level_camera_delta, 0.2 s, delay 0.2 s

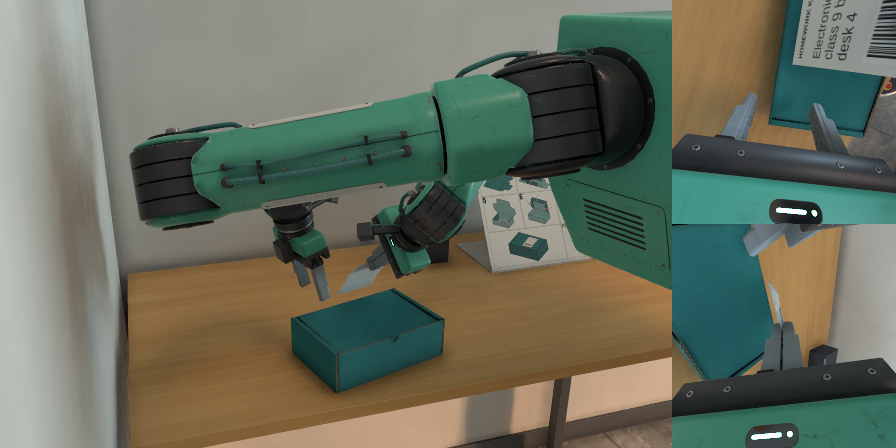R 68 464 1071, -40 67 63, -36 -74 56, 0. L -43 515 1081, 22 97 13, 53 -1 -85, 60. Base. Camera 649, 0 34 94, 100 0 0

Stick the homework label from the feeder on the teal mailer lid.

R500503499500500500504 L501500501 B500500500
